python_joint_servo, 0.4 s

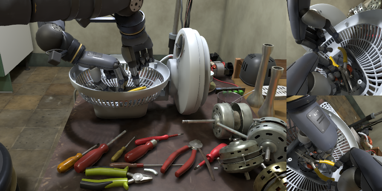R joints 86 4 -90 45 101 -63 -56, 670 19 105, 19 -21 -96, 3 98 -21, 10, tips 15 29 125, 16 64 126, 7 43 75, -10 40 66, -21 39 60. L joints 75 25 -100 100 -164 76 -84, 609 58 49, 32 3 -95, -95 -6 -32, 5, tips 14 -37 122, 24 -57 124, 6 -59 124, -10 -41 61, -21 -41 55. Torso joints 351. Camera 666 -646 396, 3 89 -45, 100 -2 2
right.servo_j([1.492, 0.076, -1.573, 0.789, 1.761, -1.099, -0.978])
right.gripper.move(0.010)
right.move_thumb(0.015, 0.029, 0.125)
right.move_index(0.016, 0.064, 0.126)
right.move_middle(0.007, 0.043, 0.075)
right.move_ring(-0.010, 0.040, 0.066)
right.move_little(-0.021, 0.039, 0.060)
left.servo_j([1.310, 0.444, -1.749, 1.741, -2.863, 1.320, -1.460])
left.gripper.move(0.005)
left.move_thumb(0.014, -0.037, 0.122)
left.move_index(0.024, -0.057, 0.124)
left.move_middle(0.006, -0.059, 0.124)
left.move_ring(-0.010, -0.041, 0.061)
left.move_little(-0.021, -0.041, 0.055)
torso.move(0.351)

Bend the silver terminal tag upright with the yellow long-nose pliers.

right.servo_j([1.482, 0.065, -1.571, 0.763, 1.761, -1.097, -0.995])
right.move_index(0.015, 0.065, 0.126)
left.servo_j([1.299, 0.441, -1.755, 1.724, -2.864, 1.308, -1.457])
left.gripper.move(0.003)
left.move_thumb(0.015, -0.038, 0.122)
left.move_middle(0.006, -0.056, 0.124)
left.move_little(-0.021, -0.040, 0.055)
